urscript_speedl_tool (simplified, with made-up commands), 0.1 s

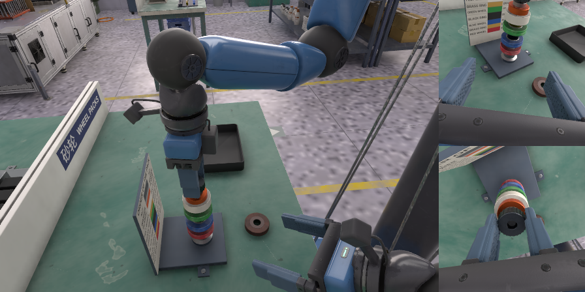R -60 350 345, 0 100 0, 12 0 99, 36. L 76 401 250, -77 35 54, 57 0 82, 93. Camera 531, -3 62 79, 100 4 0

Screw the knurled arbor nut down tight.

right: speedl(in_tool([0.002, 0.003, 0.001, -0.01, 0.00, 2.06]), a=5)
right: rq_move(184)
left: speedl(in_tool([0.001, 0.002, 0.002, 0.00, 0.00, 0.00]), a=5)
left: rq_move(4)
